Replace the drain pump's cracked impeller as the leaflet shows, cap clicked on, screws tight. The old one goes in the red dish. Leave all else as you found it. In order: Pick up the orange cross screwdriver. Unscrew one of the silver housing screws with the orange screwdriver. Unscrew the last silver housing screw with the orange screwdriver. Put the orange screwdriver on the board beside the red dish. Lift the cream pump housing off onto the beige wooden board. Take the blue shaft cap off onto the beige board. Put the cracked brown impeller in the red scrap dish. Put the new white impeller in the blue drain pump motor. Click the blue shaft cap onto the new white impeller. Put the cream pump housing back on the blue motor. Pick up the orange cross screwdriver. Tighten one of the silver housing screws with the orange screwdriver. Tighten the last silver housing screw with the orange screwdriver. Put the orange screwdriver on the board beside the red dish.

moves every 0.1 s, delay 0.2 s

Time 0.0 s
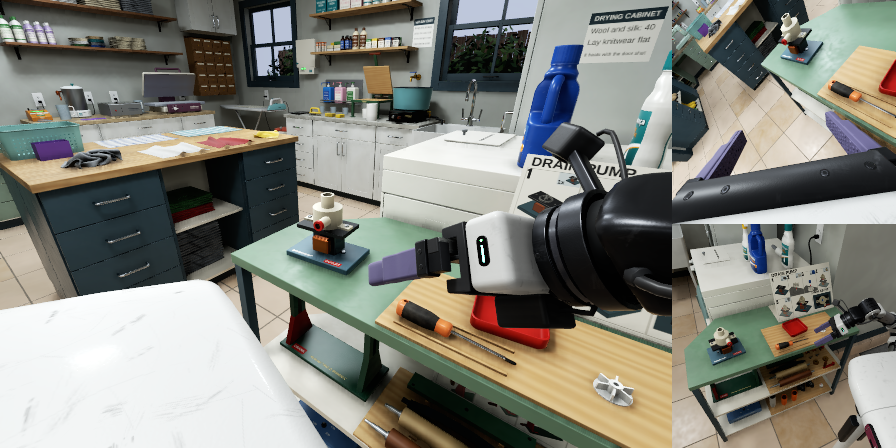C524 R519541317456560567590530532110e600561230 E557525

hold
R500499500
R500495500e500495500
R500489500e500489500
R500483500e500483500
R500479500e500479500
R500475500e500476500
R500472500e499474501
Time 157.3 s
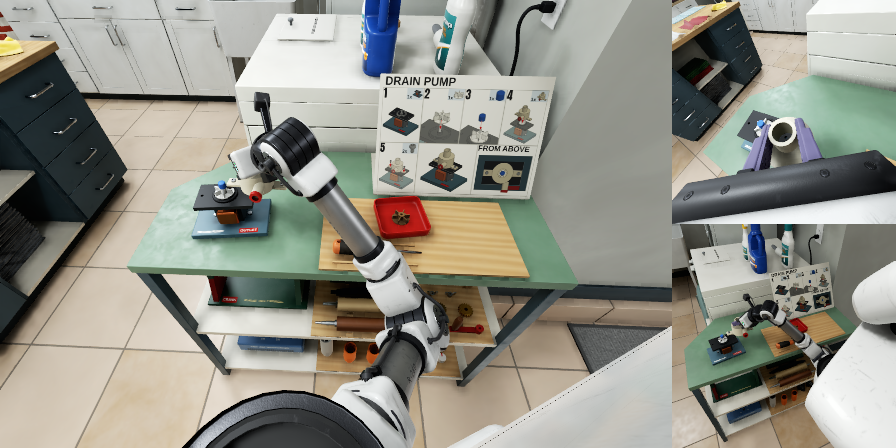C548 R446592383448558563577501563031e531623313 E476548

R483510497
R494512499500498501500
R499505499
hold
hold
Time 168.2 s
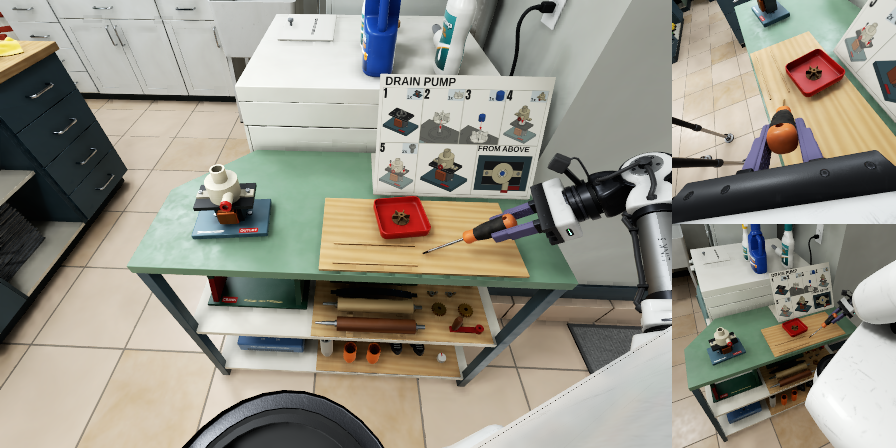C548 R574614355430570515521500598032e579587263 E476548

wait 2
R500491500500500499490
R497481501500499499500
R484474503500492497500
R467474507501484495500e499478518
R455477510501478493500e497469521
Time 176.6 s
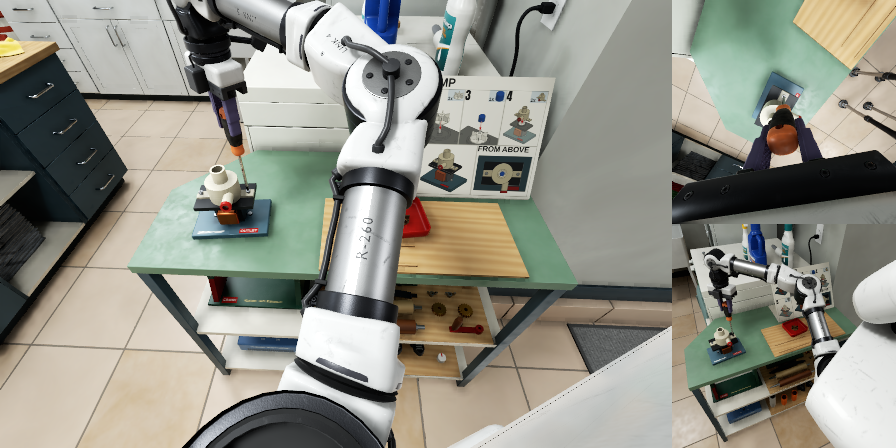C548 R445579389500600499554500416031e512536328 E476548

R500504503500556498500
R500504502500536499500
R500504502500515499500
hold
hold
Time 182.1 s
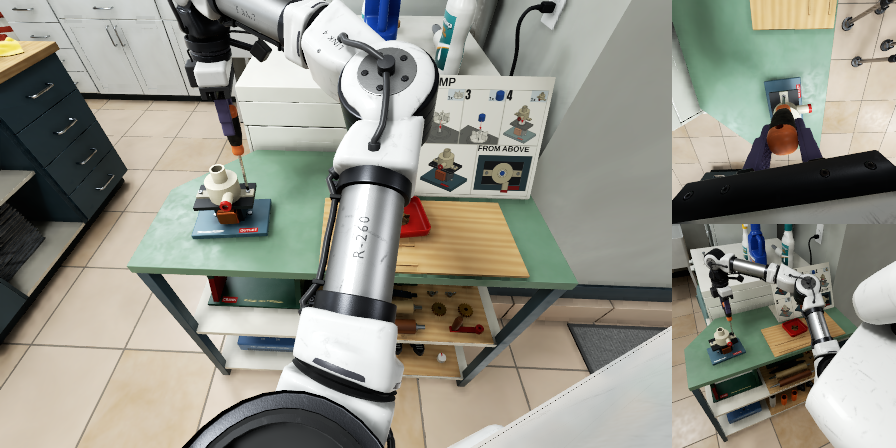C548 R445579389500600499496499400031e510533327 E476548

R500503501
R500503501501501499500
hold
hold
R500500501
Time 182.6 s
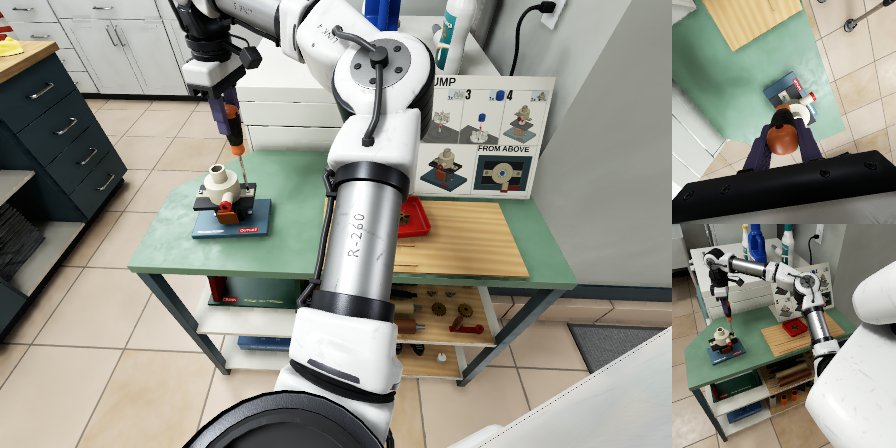C548 R445579390500600499473499404031e510532327 E476548

R500497500501496500500
R500497499501476500500
R500498498502453501500
R500500497501440501500
R500501498501438501500
R501500498501438501500
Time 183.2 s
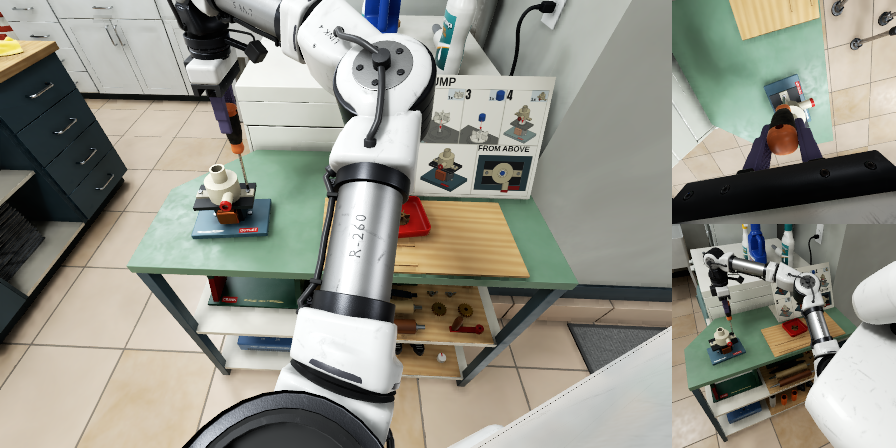C548 R445578389500600500517500401031e511534328 E476548

R502500498501438501500
R503500498501437501500
R503501498501437501500
R503500499501438501500
R503500500501438500500
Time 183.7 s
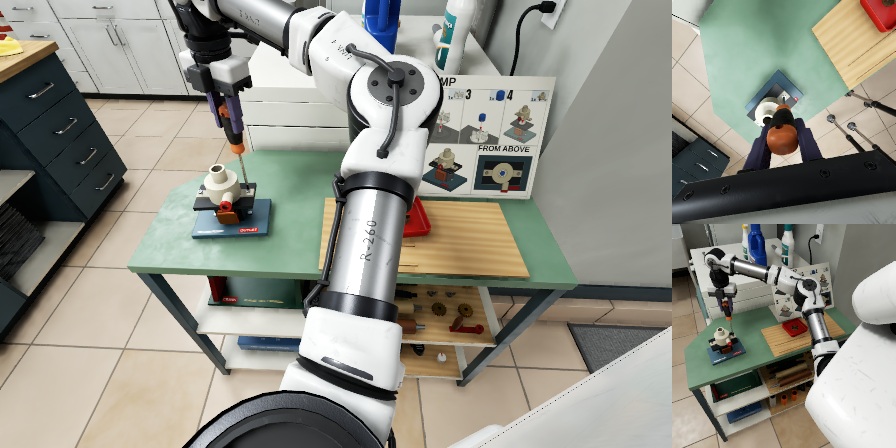C548 R446578388500600500596500472031e513540329 E476548

R502500501501438500500
R502501501501438501500
R502501502501437501500
R503500502501437501500
R502500502501438500500
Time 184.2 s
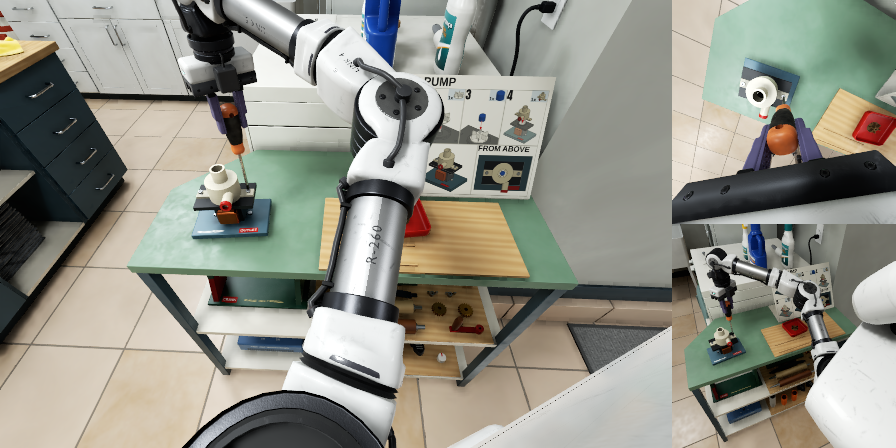C548 R447578388500600500568500574031e514544331 E476548

R501500503501438501500
R500500503501437501500e498499500
R500500503501437501500e498495499
R499500502501438500500
R499500502501438500500
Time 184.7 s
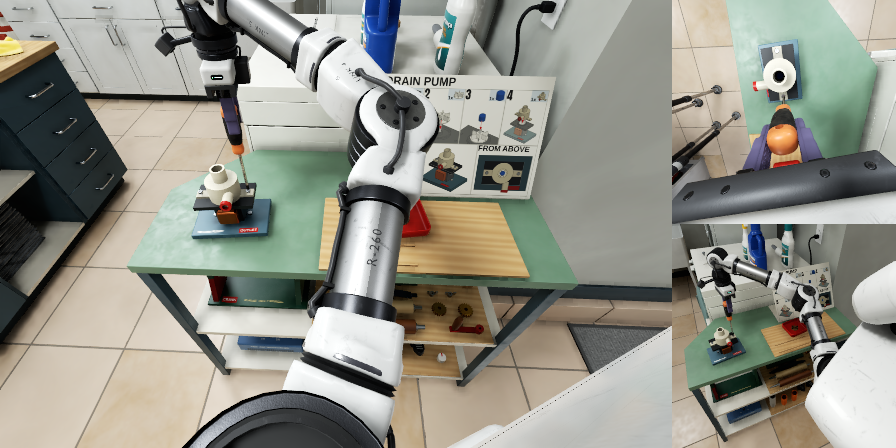C548 R447578389499600499463500593031e513545331 E476548

R498500502501438501500
R499501502501442501500e498501501
R498503501501462500500e500495498
R500505501501489499500
R501505500500522499500
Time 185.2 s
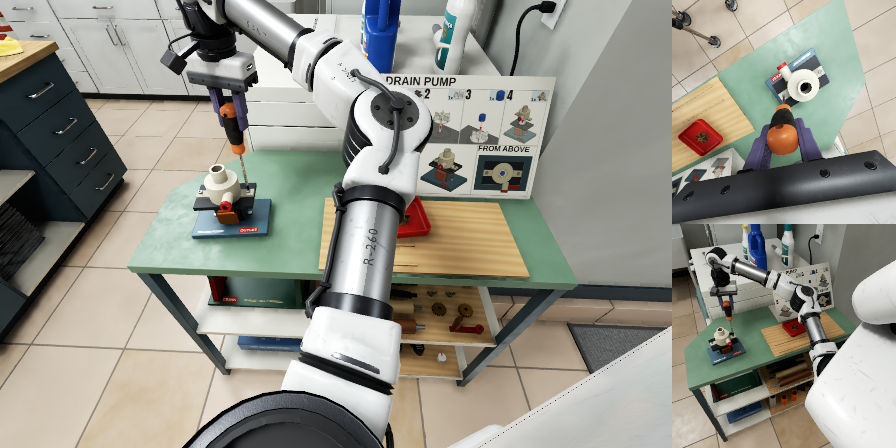C548 R447578390499600499401500513031e512546332 E476548

R503505500500548499500
R502505499499560498500e503491496
R502504499499563498500
R502504498499564498500
R501504498500564498500
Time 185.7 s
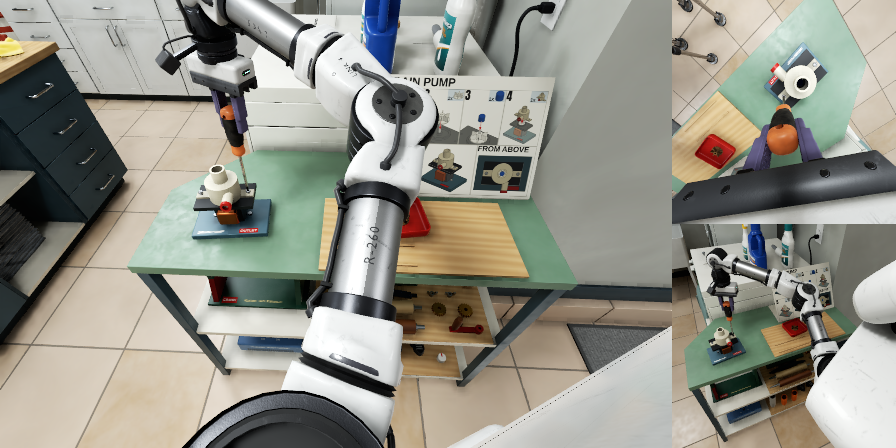C548 R447579390499600499426500567031e513543331 E476548

R500504498500563498500e503497498
R500504498499563498500
R499504499499564498500
R499504499499564498500
R498504499500564498500
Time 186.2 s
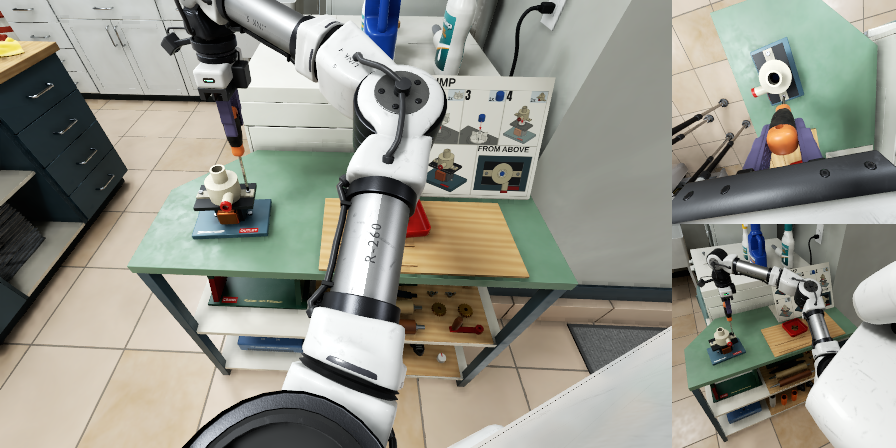C548 R447579388500600499528501596031e514539329 E476548

R498504499500563498500
R498504500500563498500e498495498
R498504501499564498500e499501500
R498504502499564498500
R498504502500564498500e497497500
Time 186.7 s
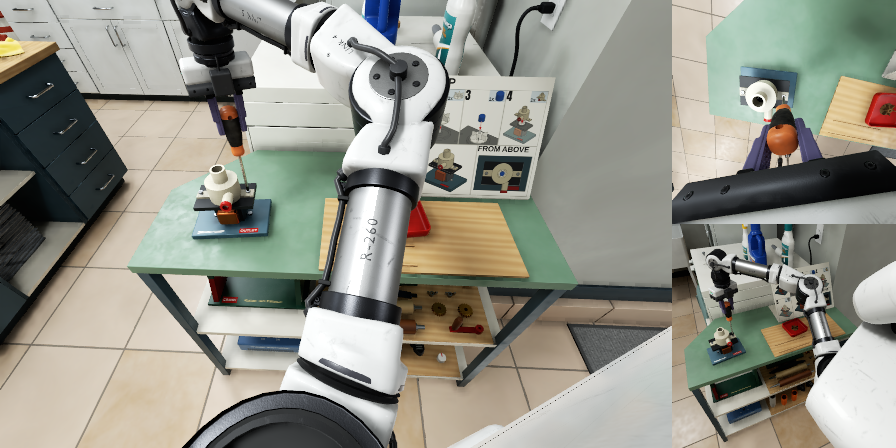C548 R446579388500600500598500517031e513536328 E476548

R498504502500563498500e497498500
R498504503500563498500e498504502
R499504504499564499500e498502501
R500504504499564499500e498500501
R500504504500564498500e499502501
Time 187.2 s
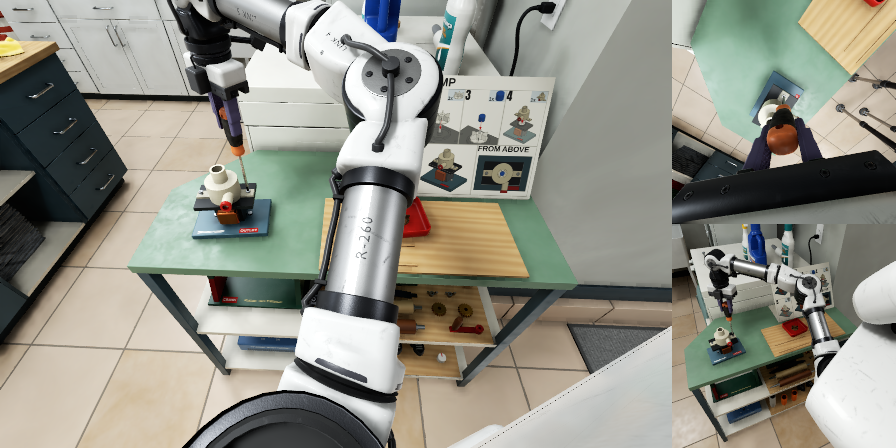C548 R445579388500600499559500419031e511535328 E476548

R500504503500559498500e499501501
R501504503500539499500
hold
hold
hold
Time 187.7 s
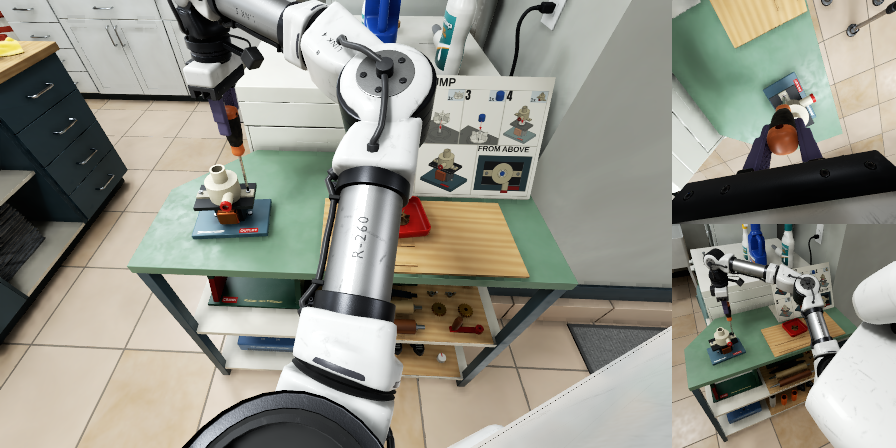C548 R445579390500600499473499404031e511535328 E476548

R500500501
R500498501501497500500
R500497500501476500500
R500498498502453500500
R500500497502440501500
R501501497501438501500
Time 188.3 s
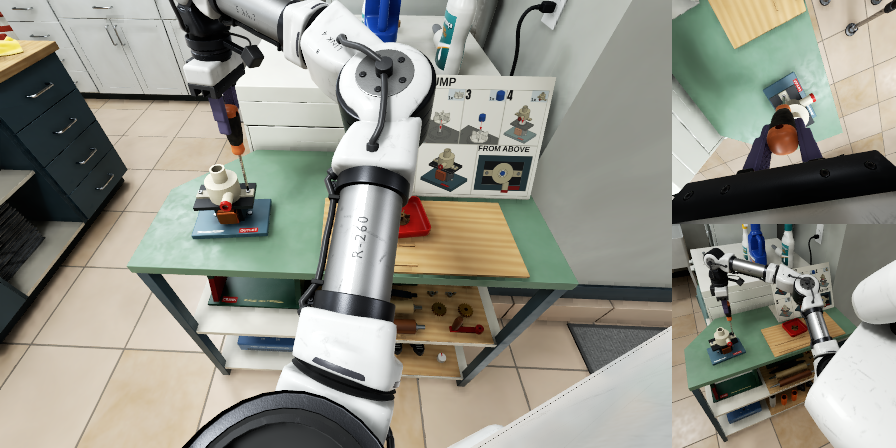C548 R445579389500600499495499400031e511536328 E476548

R501501498500438501500
R502500498501438500500
R502500498501438500500
R503500499501437501500
R503500500501437501500
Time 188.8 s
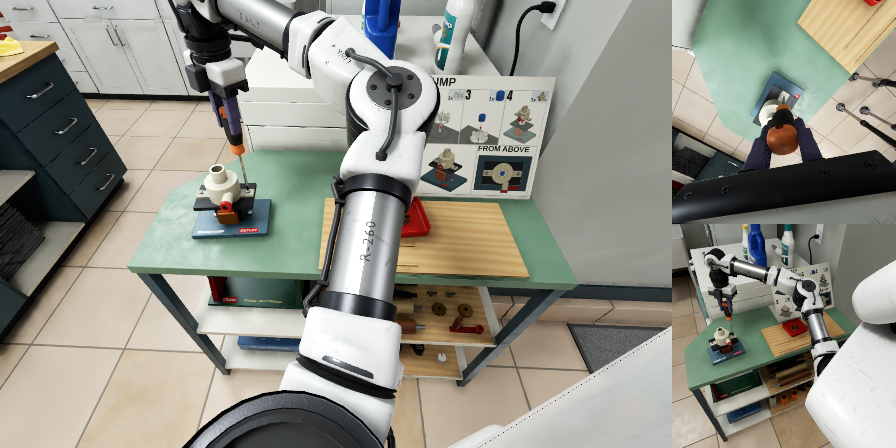C548 R445579388500600500587500451031e513541330 E476548

R503501500501438501500
R503501500501438501500
R503500501501437500500
R503500502501437500500
R502500502501438500500
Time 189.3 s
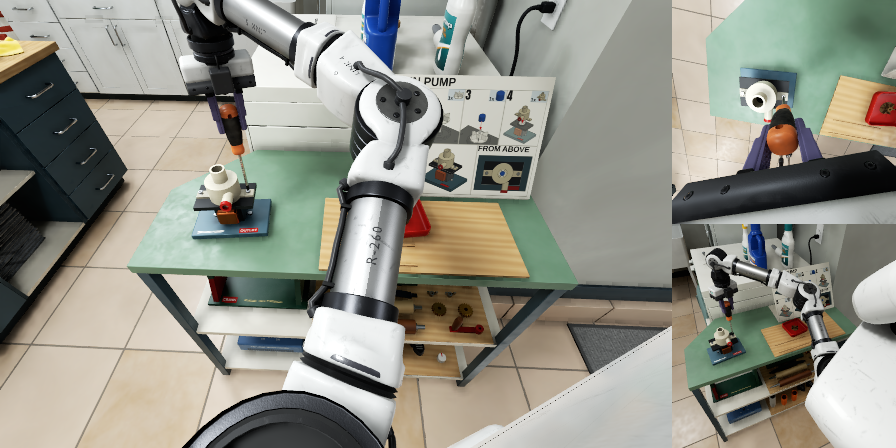C548 R447579388499600500582501557031e514545331 E476548

R502501502501438501500e500499500
R501501503501438501500
R501500503501438501500e499500500
R500500503501437500500
R499500503501437500500
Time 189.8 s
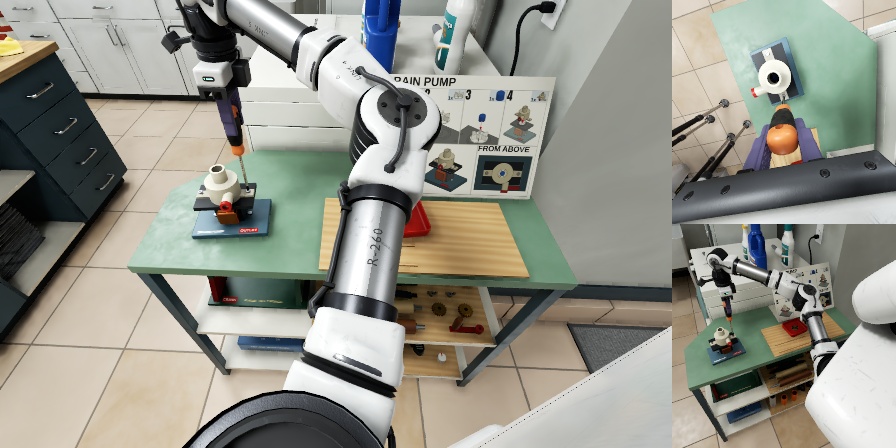C548 R448579389499600499485501599031e514546332 E476548

R499500503501438501500e498497499
R498500502501438501500
R498500502502442501500
R498503501502462500500
R500506500500489500500
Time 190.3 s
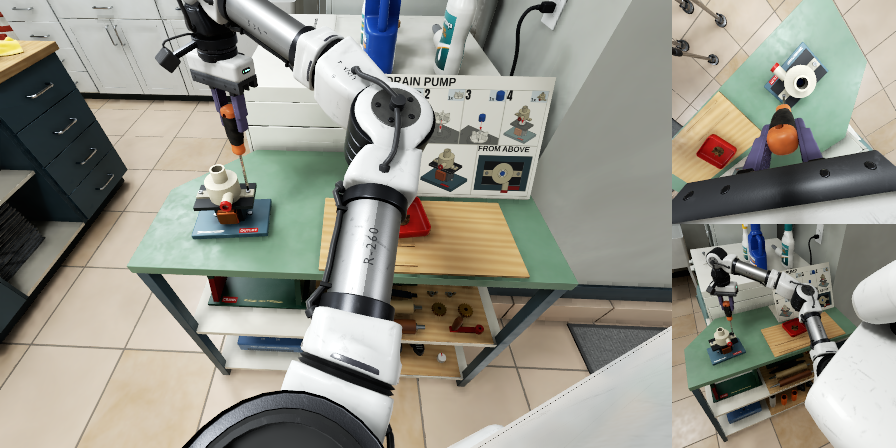C548 R447579390500600499405500530031e512547332 E476548

R501506500500522499500
R502505500500548498500e504492496
R502505499500560498500e504491496
R503504499500563498500
R502504499499564498500
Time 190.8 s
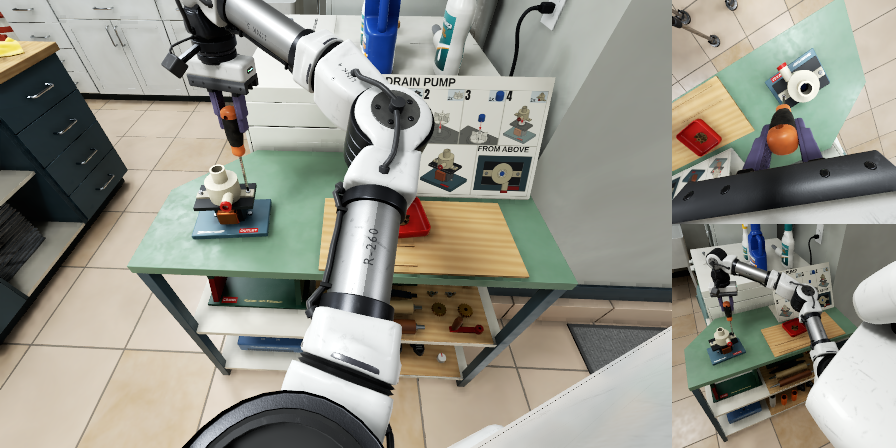C548 R447579390500600500413500549031e513545332 E476548

R501504499499564498500
R500504498500564498500
R500504498500564498500
R500504498500564498500e503497498
R499504499499564498500
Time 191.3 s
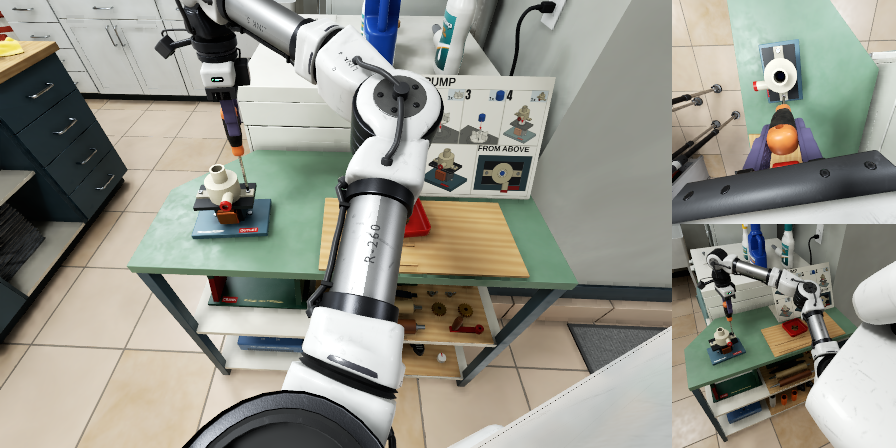C548 R447579389500600500506500600031e514541330 E476548

R498504499499564498500
R498504500500564498500
R498504500500563498500
R498504501500563498500
R497504502500564498500
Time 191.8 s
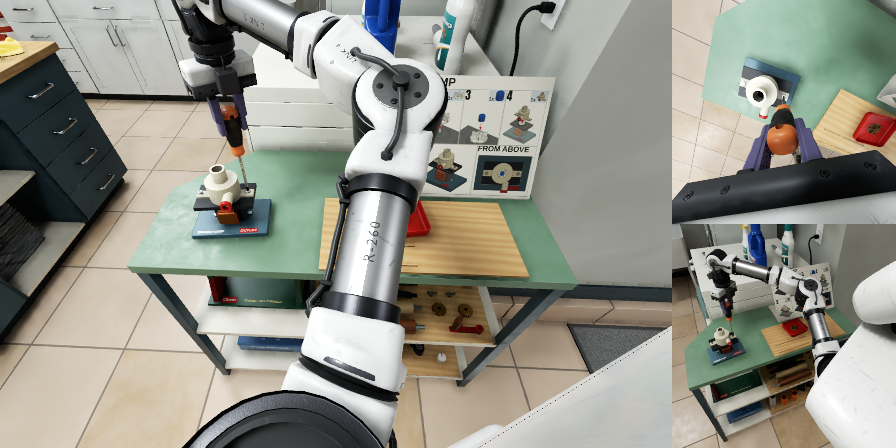C548 R446579388500600499592500538031e513537328 E476548

R498504502500564498500e498500501
R498504503500564498500e498502501
R499504503500564499500e499501501
R499504504500564499500e498498500
R500504504500564498500e499504502
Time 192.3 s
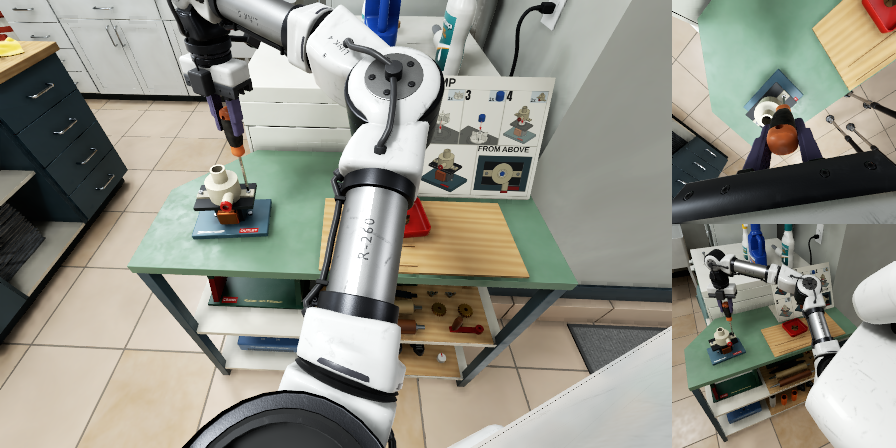C548 R445579388500600499575500434031e512535328 E476548

R500504504500564498500
R501504504500560499500
R501504503500539499500
hold
hold
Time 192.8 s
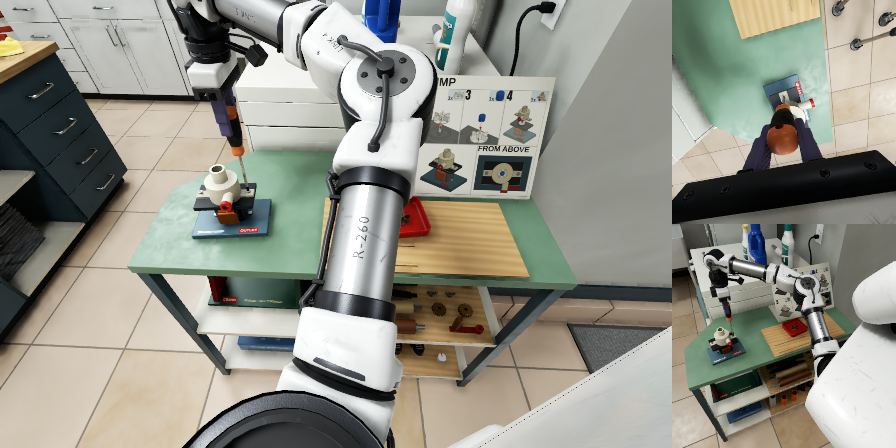C548 R445580389500600499478499402031e511534328 E476548

hold
R501500501
R500497501501497500500
R500497500501477500500
R500498498502453500500
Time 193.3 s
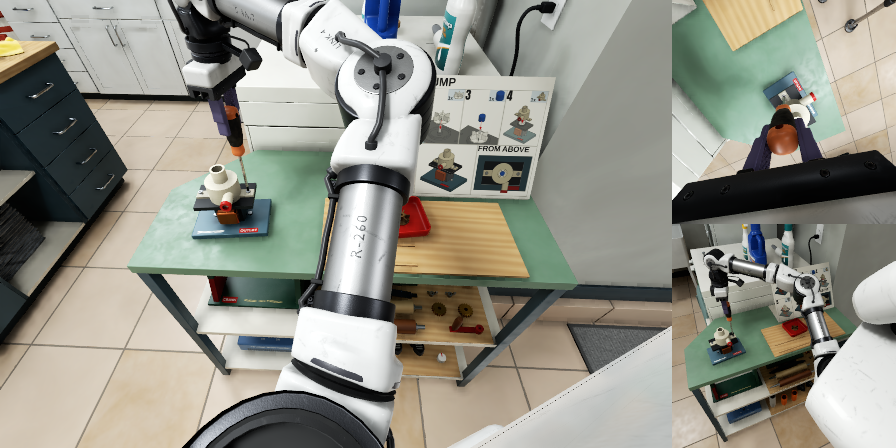C548 R445579389500600499475499403031e511534328 E476548

R500500497501440501500
R501501497500438501500
R501501498500438501500
R502500498501438501500
R502500498501438501500
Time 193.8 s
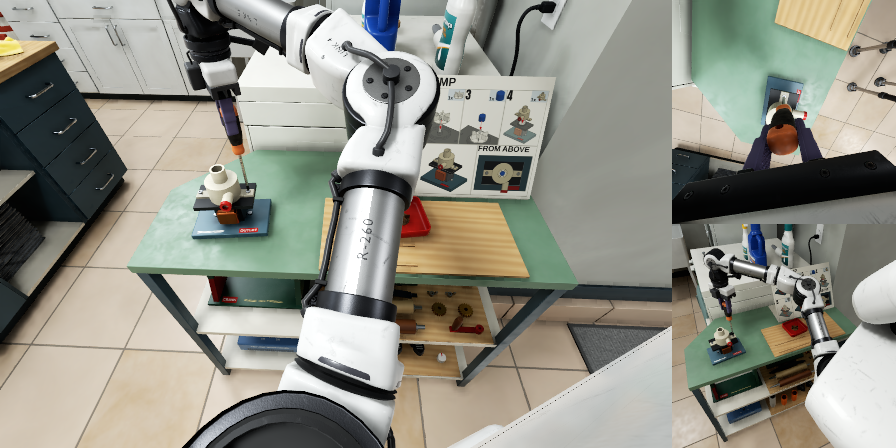C548 R445579388500600499566500425031e512538329 E476548

R503500498501438501500
R503501499501437501500
R503500500501437501500
R503500501501438501500
R503500502501438501500
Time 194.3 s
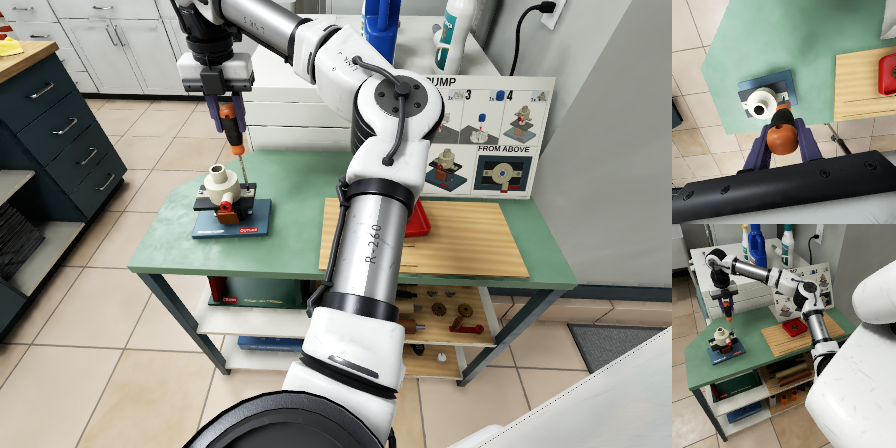C548 R446579388500600500596500527031e514543330 E476548

R502500502501437501500
R502501502501437500500
R501501502501438500500
R501500503501438501500e499496499
R501500503501438501500
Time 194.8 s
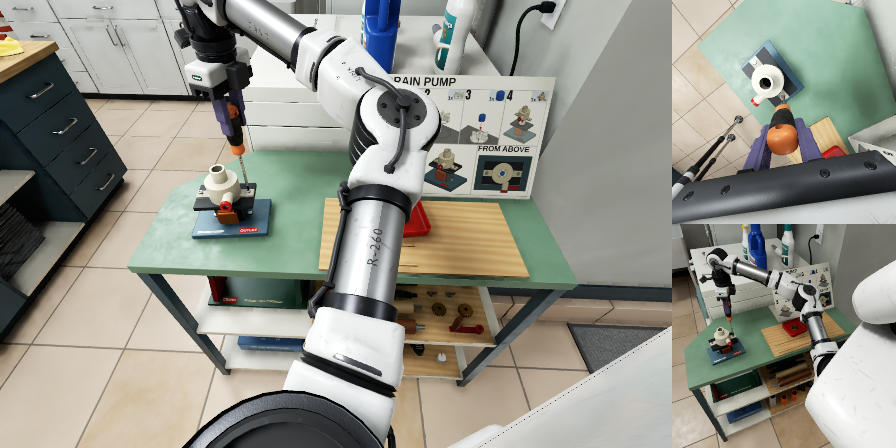C548 R447579389500600500518500598031e514547332 E476548

R501500503501438501500
R499501502501437501500
R498501502501437501500e497502501
R498500502501438500500e496494499
R498500502502442500500
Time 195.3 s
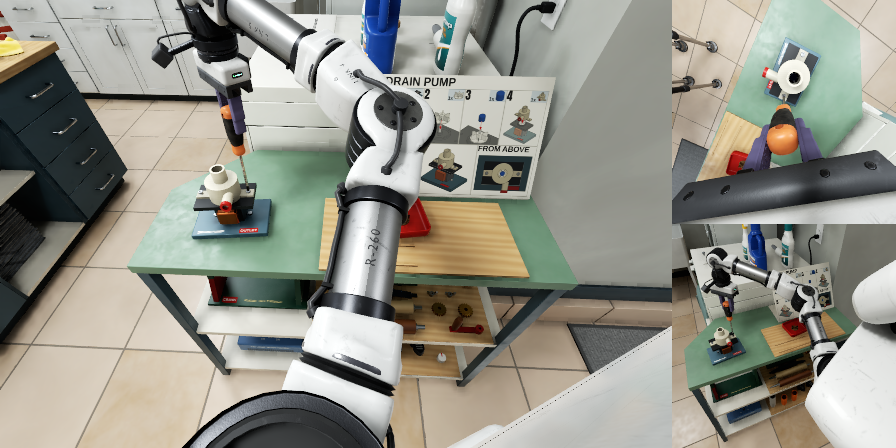C548 R447579390499600499419500559031e513547332 E476548

R499502501501462500500
R500506500500489500500
R502505500500522499500
R502505500500548498500
R502504500499561498500
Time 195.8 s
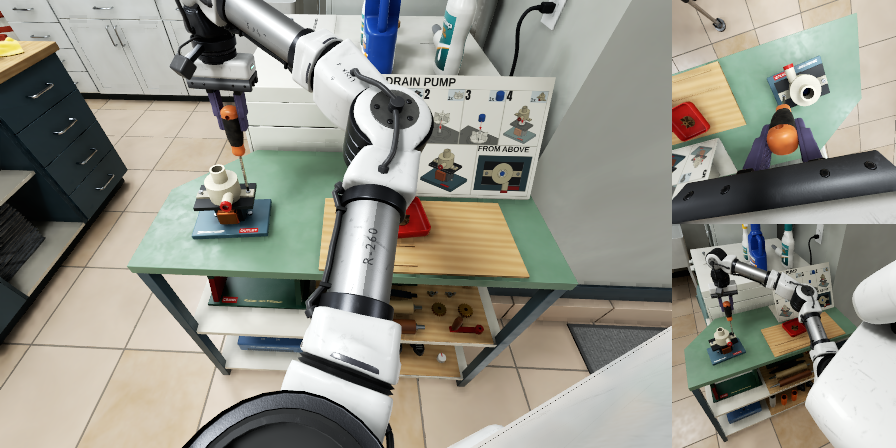C548 R447579390499600500402499520031e512547332 E476548

R502504499499563498500
R502504498500563498500
R501504498500564498500
R501504498499564498500
R500504498499563498500
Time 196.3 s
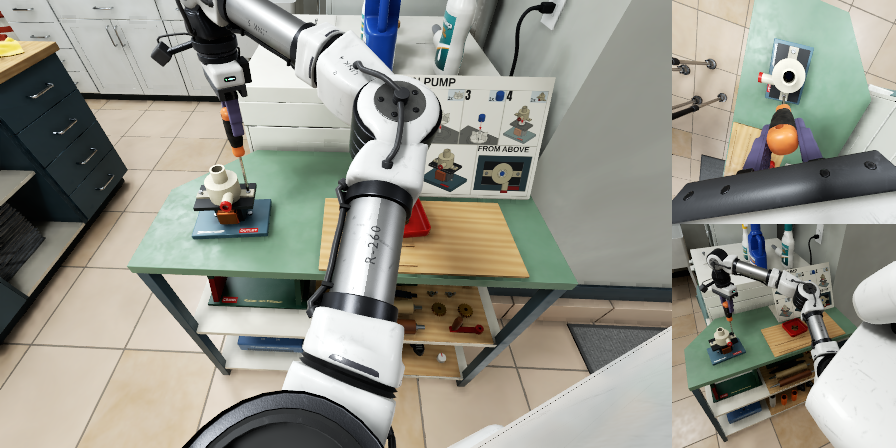C548 R447580389500600500473500596031e514543331 E476548

R499504498500563498500
R498504499500564498500
R498504499499564498500e499494498
R498504500499564498500
R498503500500563498500
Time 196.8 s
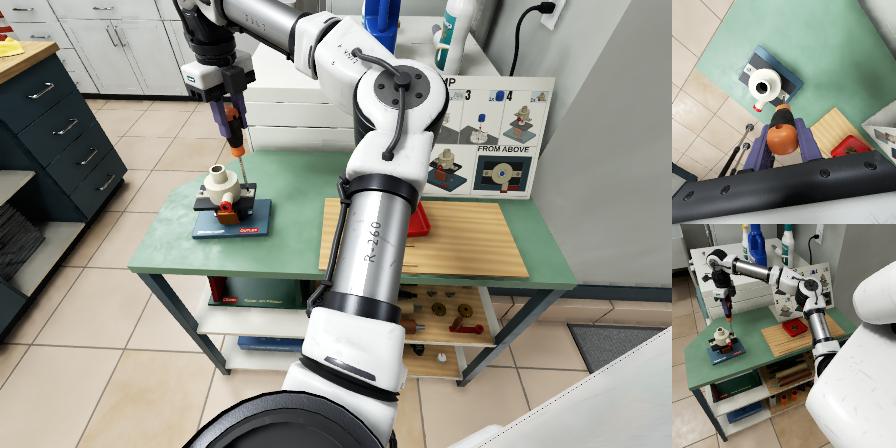C548 R447580388500600499575501567031e514539329 E476548

R497503501500563498500
R497504501500564498500e498499500
R498504502500564498500e498502501
R498504503500564499500e498499500
R499504503500564499500e497497500
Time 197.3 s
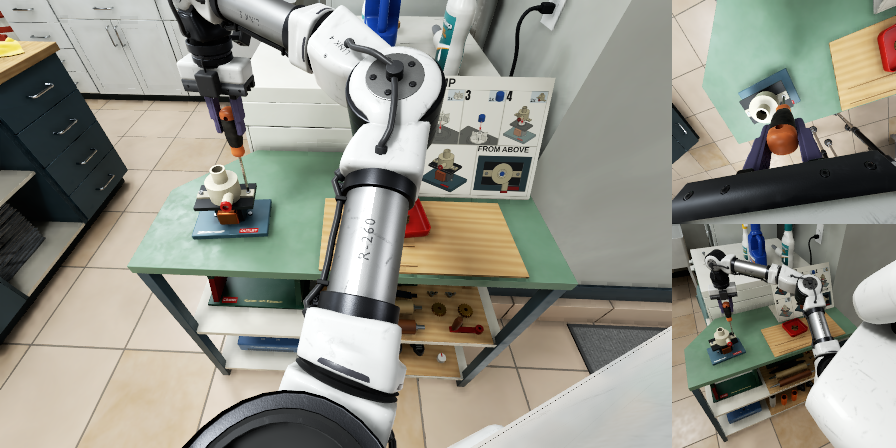C548 R445580388500600500593500462031e513536328 E476548

R499504504500564498500e498502502
R500504504500563498500e498503502
R500504504500563499500
R501503504500560499500
R500503503500539499500
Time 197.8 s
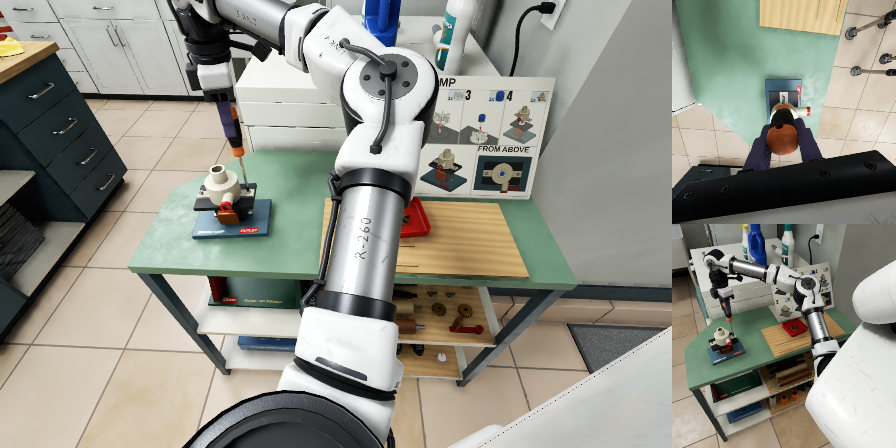C548 R445580389500600499507499400031e511535328 E476548

R500503502500516499500
hold
hold
R500500501
R500497501501497500500
R500497500501476500500
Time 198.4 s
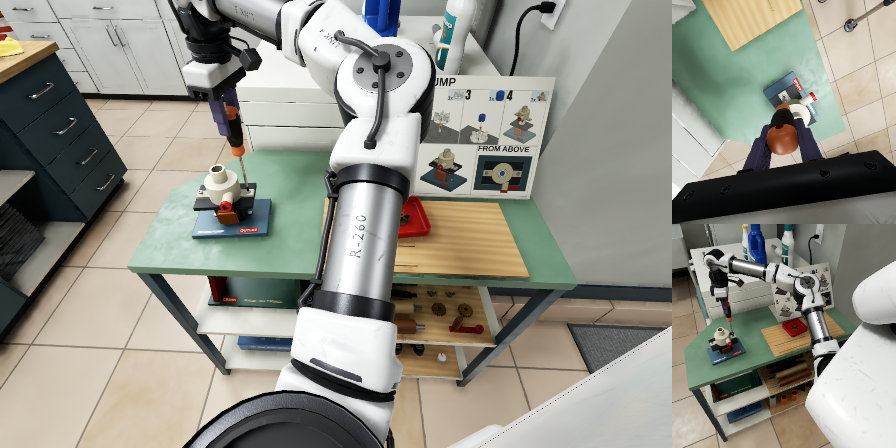C548 R445580390500600499473499404031e510534328 E476548

R500498498502453500500
R500500497501440501500
R501501497501438501500
R501501498501438501500
R502500498501438501500
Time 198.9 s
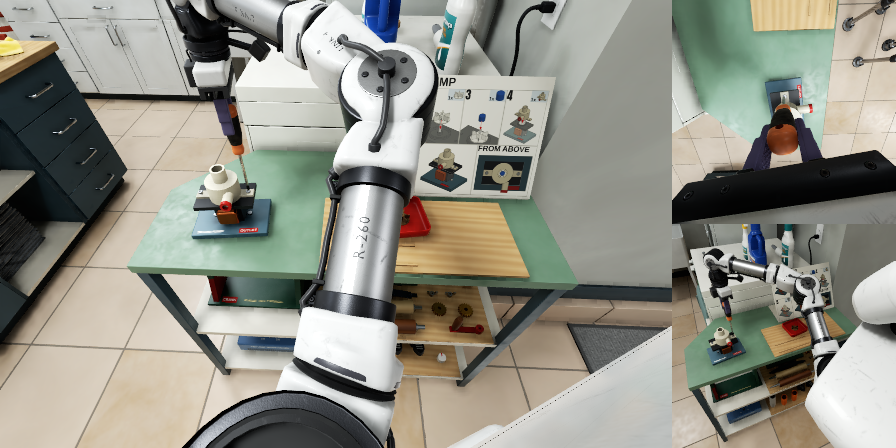C548 R445579389500600500538500407031e512537329 E476548

R503500498501437501500
R503500498501437501500
R503500499501438500500
R502501500501438500500
R502501501501437500500
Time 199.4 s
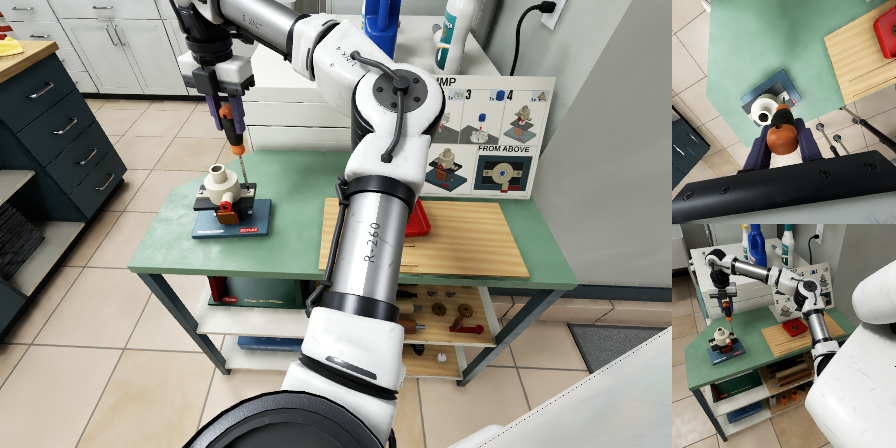C548 R446579388500600500600500494031e514542330 E476548

R503501501501437501500
R503500502501438501500
R503500502501438501500
R501500503501437500500
R501500503501437500500e497500501
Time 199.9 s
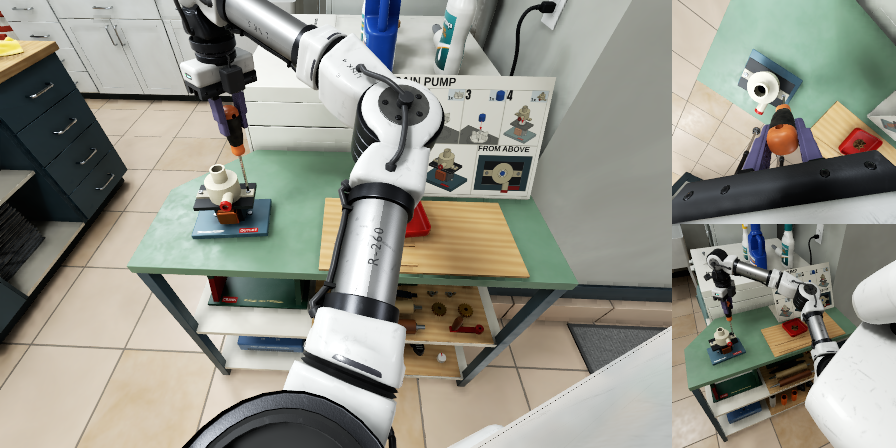C548 R447579388500600500549500587031e514546331 E476548

R500500503501438501500e498496499
R500500503501438501500
R499500503501438501500
R499500502501437501500
R498500502501437501500e498497500
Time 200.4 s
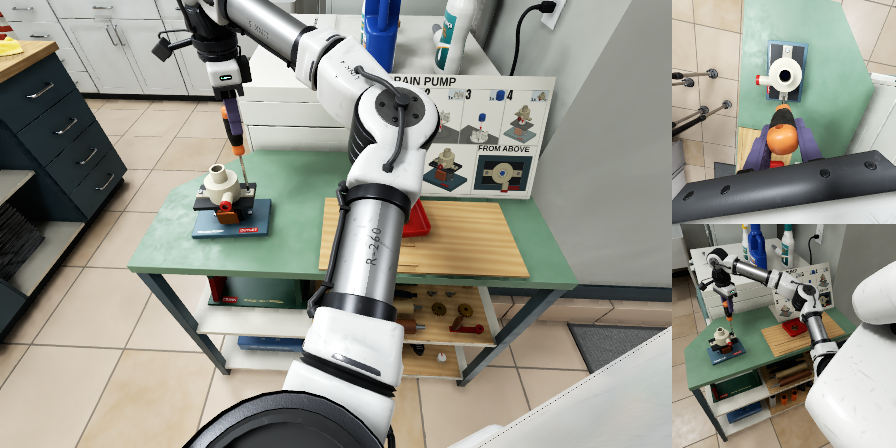C548 R447579390500600500443500582031e513546332 E476548

R498501501501442500500e498493498
R499503501501463500500
R500506500501489500500
R501505501500519499500
R502505500500541498500
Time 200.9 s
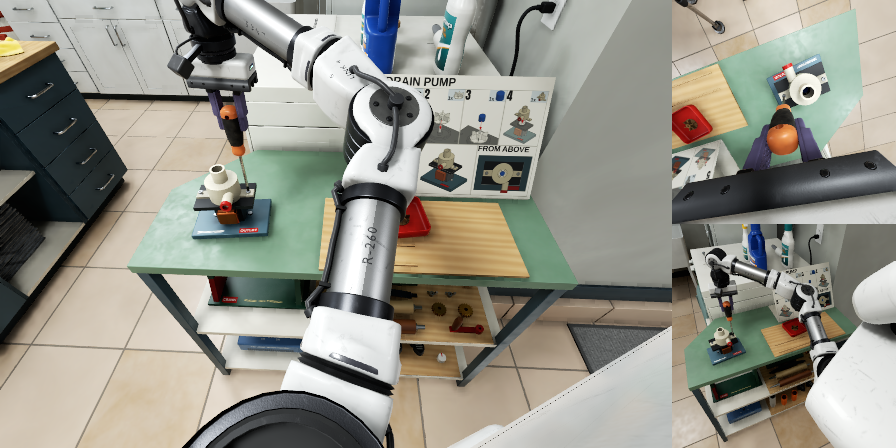C548 R447579390499600499400499508031e512546332 E476548

R502504500499552498500
R502504499500555498500
R502504499500556498500
R502504499500556498500
R501504499500555498500
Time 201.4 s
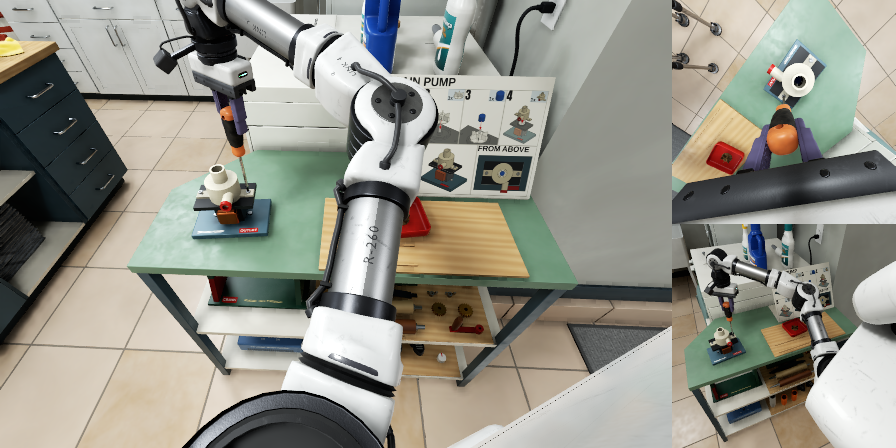C548 R447580390500600500433500574031e513543331 E476548

R501504498500555498500
R500504498500556498500e503497498
R500504499500557498500
R499504499499557498500
R499503500500553499500
